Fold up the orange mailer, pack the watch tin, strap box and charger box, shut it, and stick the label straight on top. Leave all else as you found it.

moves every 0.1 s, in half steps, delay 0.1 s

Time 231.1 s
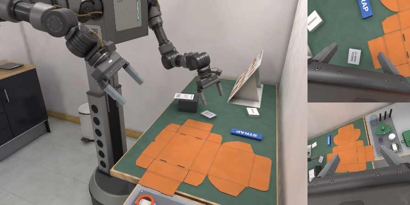C526 R481574418570569482459519411110e374510443 L575634527533592480417518448110e525600607

R502502454479516469500e464636535
R500508457481518473500e479638540
R500514460483520477500e491636545
R501520464484520479500e502634549
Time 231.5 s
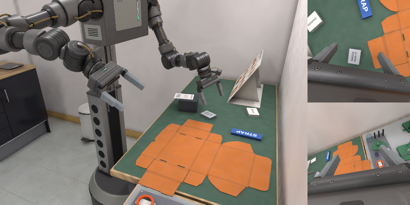C526 R482574409579552468454516412110e366536450 L575634526532592479416518448110e525600607

R503526471487522481500e517632554
R505532478489522485500e530626557
R510536485492522488500e540620561
R515540492495522490500e552614563
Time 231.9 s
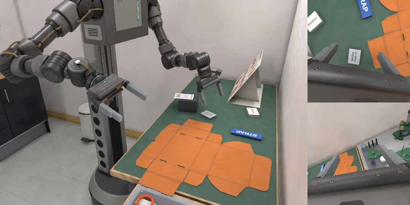C526 R482579402580536452444515419110e369564461 L575634526532592479416518448110e525600607

R520544498498520493500e559604563
R523546507501518496500e564594563
R528548513503516497500e572584564
R534546519504512498500e573572562
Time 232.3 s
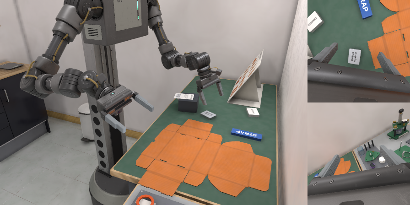C526 R486589401573530438432516428110e381586474 L575634526533592479416518448110e525600607

R539544523506510500500e576562559
R542540528507508501500e577554558
R544536532509506502500e574544555
R544534532509506502500e569536551
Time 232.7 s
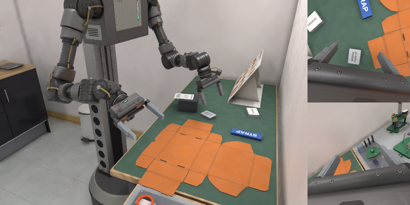C526 R493598404568532434427519434110e396600487 L575634526533592479416518448110e525600607

R542530534509504502500e565528547
R541526532509502502500e560522544
R539520531507500501500e554518538
R533516529507500501500e545514533
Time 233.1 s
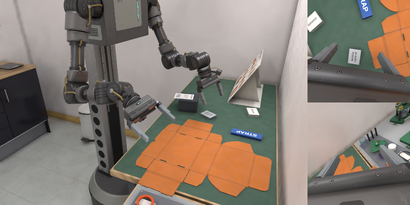C526 R502605411566537434425522437110e410606497 L575634526533592479416518448110e525600607

R529512525506498500500e538508527
R523508519504498501500e529504522
R517506514e521504515
R511504509
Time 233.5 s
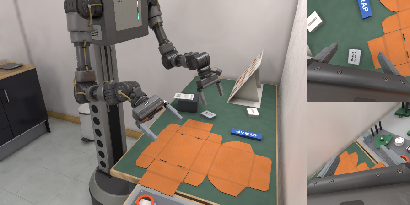C526 R509608417566540437425524438110e418608503 L575634526532592479416518448110e525600607

R505502504
hold
hold
R512542489508492518472 L497524466492484501463
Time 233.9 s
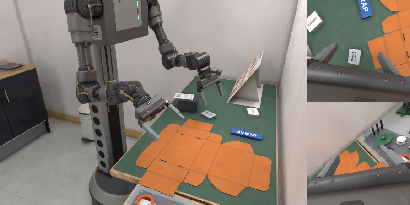C526 R511609419566541437425524438110e420608504 L575634527532592479416518448110e525600607

R523582480517482536460 L495546432485468503460
R528602471519478542460 L495556414480460504460
R527606468520478544460 L496558410479460503460
R528606471520478544460 L495556414479460503460
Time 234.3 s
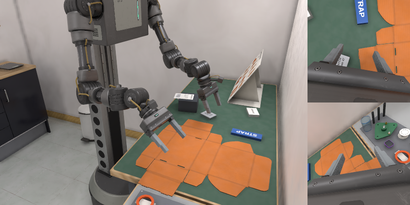C526 R515625414560562450429514431074e424605494 L574643513535591477430510430074e527597600

R526600475520480544460 L494550424480464502460
R527596478519480542460 L496530452486478501460
R525590480517480541461e589434436 L500510482494492500460
R515560486511486528500e566450459 L501500498497498500468
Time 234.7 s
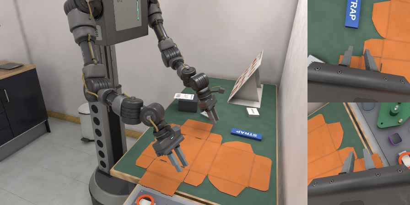C526 R521646408544584468437503422018e438595478 L573652500539589475445500416024e524590585

hold
R497502503502500501500 L499498502500500500500
R496498502
hold
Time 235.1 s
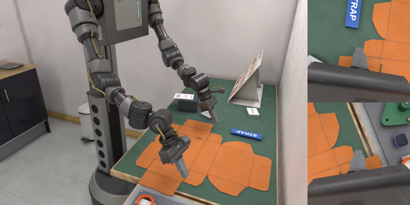C526 R523651407538588472440501420000e446588473 L573652500539588475446500416000e523590585

hold
L502502501
hold
R500500503
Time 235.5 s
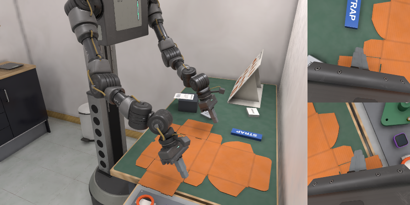C526 R523652407538588473440501420000e446588473 L573652500539589475446500416000e523590585

hold
hold
hold
R507542498 L507542498
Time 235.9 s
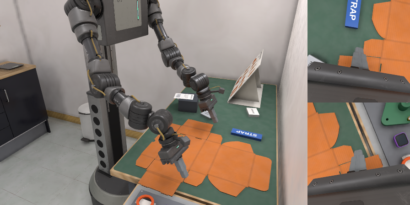C526 R523652407538588472440501420000e447588473 L573652500539588475445500416000e523590585

R510578498 L508578497
R506570502 L503570497
R502536504 L497536495
R499518507 L494516498e505492491
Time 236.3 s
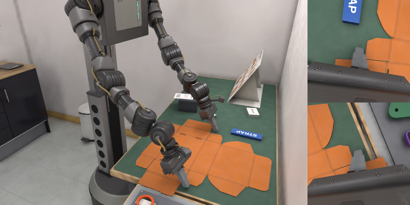C526 R524664407538588473440501420000e452585472 L574664499539589475446500416000e523586579

R498512509 L493512502e507494495
hold
L497512503
R499510504
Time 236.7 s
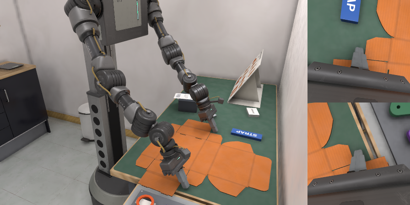C526 R524665408539588472440500420000e453585472 L574665499540588474446500416000e524584578

hold
R495510506 L493512505
R477508517 L476510513
R451506532 L454508526
R428506544503498503500 L431506538503498503500
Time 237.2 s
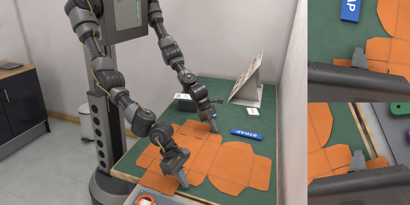C526 R523665408539588471440500420000e450587473 L573665499540588474446500416000e523586580

R414504548 L417504545
R411504545502496504500 L414504545502498504500
R413504544502496504500 L418504543
R415504543 L422504542502496501500
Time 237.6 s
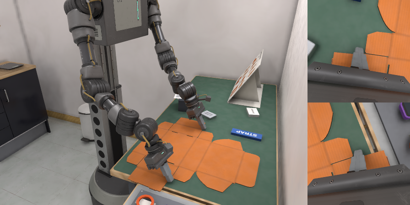C526 R508665417539588472441500419000e432598482 L558665507540588475447500415000e516597593

R417504545502496501500 L424504543502496501500
R417504545 L416504546e488522548
R421504540502496501500 L413504547e494518544
R435504533 L422504542502498501500
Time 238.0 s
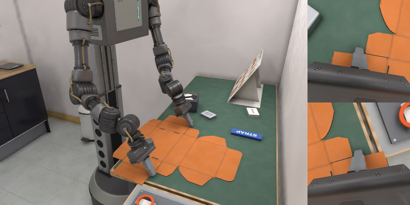C526 R491665426540588473443500418000e415604491 L542665515541588475448500414000e513603604

R451504527 L433504535502496504500
R471504515 L447504528
R492496506 L455504525
R506464502 L470504517
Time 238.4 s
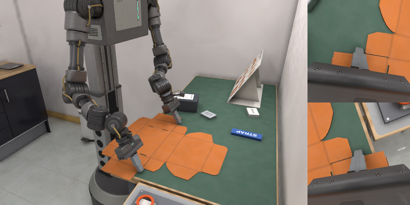C526 R481665431540588474444500417000e406605496 L530665522541588476450500413000e512605609

R519430508500498500500 L486496507502500501500
R534428534498494496500 L503464503
R547448562497492495500 L521430503
R555462581497490492500 L543428521500506500500
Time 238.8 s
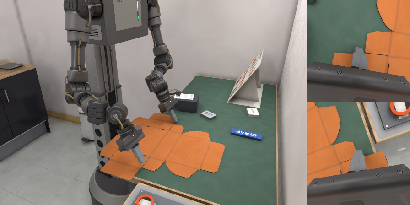C526 R484654434541588474446501416000e410606497 L525662525541588477450500413000e514605610

R555466586497490492500 L560446544502514501500
R555466589497490492500 L570456557502518501500
R557466591497488492500 L571458561500518500500
R555468586495488490500 L571462561500518500500
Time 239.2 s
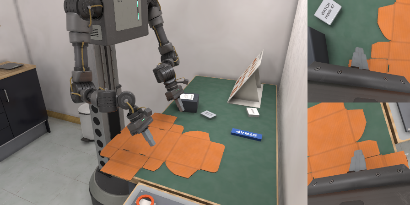C526 R496647452547585475452501412000e412609508 L537649532538589474443500418000e524604620

R555470586495488490500 L574462561500518500500
R554470588497490492500 L574462561500518500500
R554468588497490492500 L574462561500516500500
R555468586495490490500 L576462562501516498500
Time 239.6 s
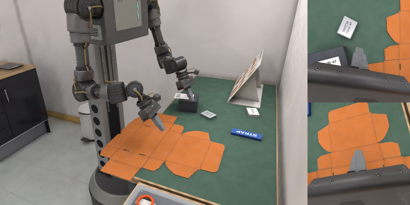C526 R507640470554581477459501409000e413610516 L551641545533589469432499426000e513608634

R550472580495490490500 L570466557501516498500
R531482550 L543480536
R513494519500498497500
L503500500
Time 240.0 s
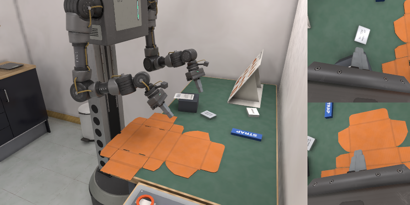C526 R517634486560577478465500406000e411610514 L564634556530589466425499434000e496610626

L501500498500500500500
hold
hold
hold
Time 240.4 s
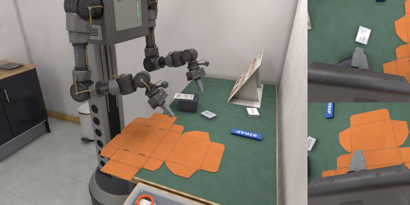C526 R517634486560577478465500406000e410610514 L565634556530589466425500434000e496610626

hold
R498498499
hold
hold
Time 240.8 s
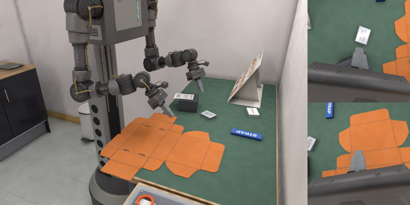C526 R517634486560577478465500406000e410610514 L565634556530589466425500434000e496610626

L500500500
hold
hold
B500500502
B500500509
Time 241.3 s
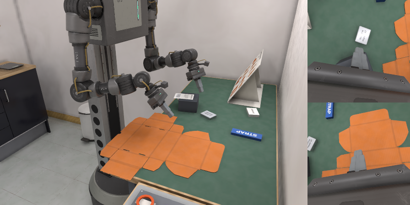C526 R517634486560577478465500406000e410610514 L565634556530589466425500434000e496610626

B500500519
L500500503 B500500531
B500500540
R503500503500498500500 B500500549
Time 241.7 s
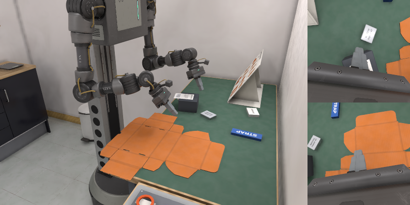C526 R523634491562577482471501404000e414610513 L567634564532589468430500429000e494610629

B500500556
L502500501 B500500564
B500500571
L500500503 B500500575
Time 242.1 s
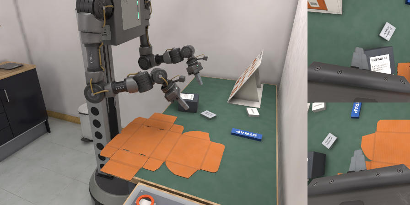C526 R540634507564577493489501401000e428610511 L570634587537589474443500418000e487610637

R500500503 B500500578
B500500581
B500500583
B500500584
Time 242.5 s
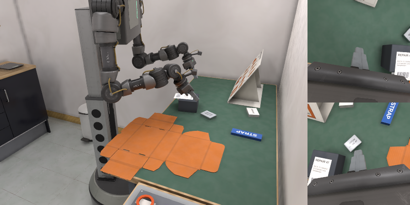C526 R556634533564577508512501401000e446610510 L567634617542589483463500407000e475610646

B500500582
B500500578
B500500573
B500500568
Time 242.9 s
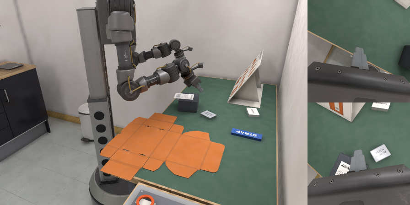C526 R566634562560577523535501406000e465610514 L557634647545589493486500401000e461610653

B500500562
B500500556
R500500497 L501500498 B500500547
B500500537
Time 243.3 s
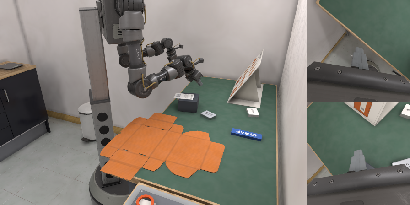C526 R569634583555577532550501413000e479610520 L546634665545589501502500400000e449610656

B500500528
L500500497 B500500517
R500500497 B499500507
L501500498 B494500501
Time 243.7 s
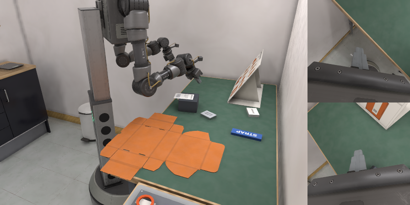C526 R569634594552577537557500418000e485610524 L539635674545589505511500401000e443610657

B485500499
B473500499
B462500500
B453500500
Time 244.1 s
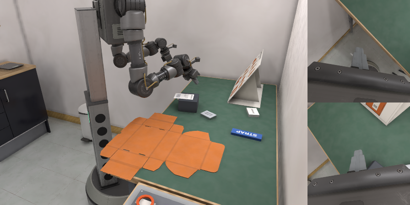C526 R563635591552577537557501418000e479610522 L533635671545589505511500401000e437610655

B445500500
B439500500
L498498499 B435500500
B432500500
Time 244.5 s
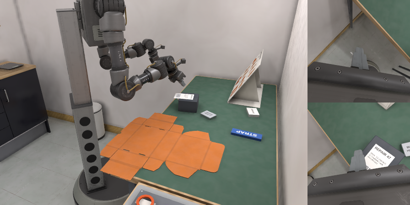C526 R540634583552577537557501418000e458610514 L510635663545589505511500401000e417610647

B432500500
B434500501
B437500501
B444500500
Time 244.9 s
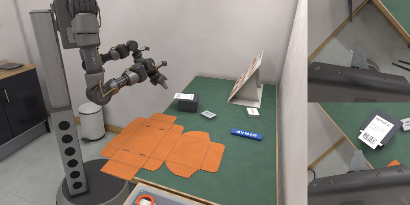C526 R513634573552577537557501418000e431610504 L483634652545589505511500401000e389610637

B450500500
B460500500
B470500500
B481500500
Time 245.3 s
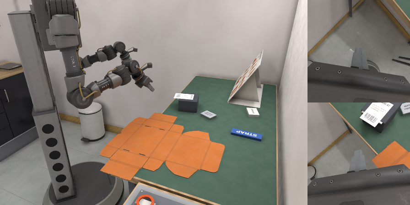C526 R495634566553576537557501418000e411610496 L465634646545589505511500401000e369610630

hold
B499500495
B500500485
B500500472
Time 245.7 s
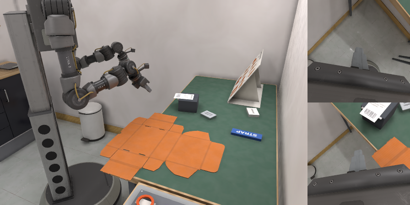C526 R492634564553577537557501418000e406610494 L462635644545589504511500401000e365610628

R495498496500502500500 L498498496 B500500462
R497498495 B500500452
B500500444
L503500500 B500500436
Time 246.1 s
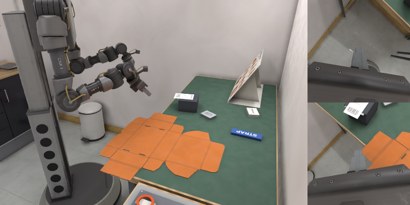C526 R491634548557577530546500411000e399610489 L471634630545589499499500400000e372610627

R500500500 B500500430
B500500424
B500500420
R500500497 B500500417
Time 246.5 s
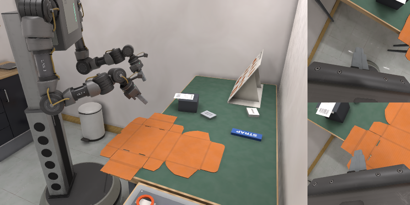C526 R485634521562577517526500403000e384610483 L484634606544589490478500403000e385610624

L500500497 B500500419
B500500419
B500500423
B500500426
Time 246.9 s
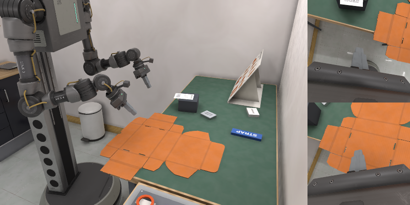C526 R472634492564577502502501400000e365610480 L491634575540589479455500411000e400610617

L499500502 B500500433
B500500440
B500500448
R500498503 B500500457
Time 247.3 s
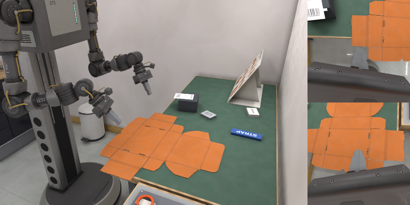C526 R456634472563577490483501401000e348610481 L491635550536589472439500421000e410610608

L500500503 B500500467
R502500501 B500500478
B500500489
R503500503 L500498503
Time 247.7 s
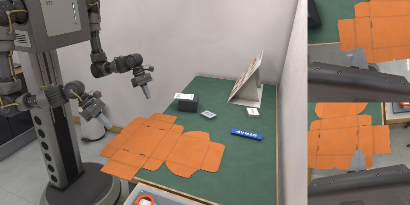C526 R448634464562577484474501403000e340610483 L489635539533589469432500427000e414610602

hold
L502500501
hold
R498500499
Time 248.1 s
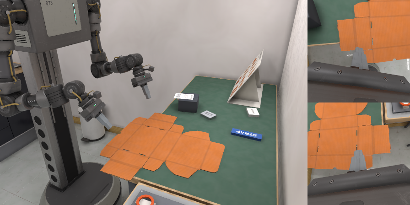C526 R449634465562577484474501403000e340610483 L490634539533589469432500427000e414610602

hold
hold
R538518508502496510518 L534516479500500500510
R576538515503492521536 L567532455500500500520
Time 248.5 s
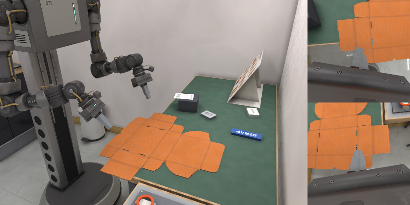C526 R448634464562577484474501403000e340610483 L490634539533589469432500427000e414610602

R601548518505490525500 L586540439
R598550515506490526540 L588542441500500500513
R594546520505490525536 L583540442
R587542522503492524536 L580538447498498499505
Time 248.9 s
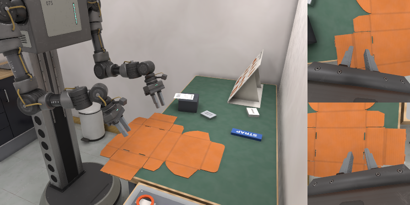C526 R469645468547588491481500402039e364608483 L508643527533589469432499427030e423607587

R577546518505492522500 L576540452497490497500
R565552513503494518515 L570548458493478496500
R546562511502496510500 L565556464487462494500
R526566506 L557556470484452494500e539472467
